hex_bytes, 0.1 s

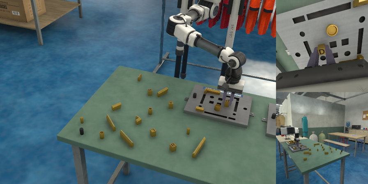R 431 885 1190, 0 100 0, -93 0 38, 19. Base. Camera 927, 1 57 82, 100 -1 0

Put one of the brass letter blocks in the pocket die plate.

7FE7FF81B800800800FF4800800800
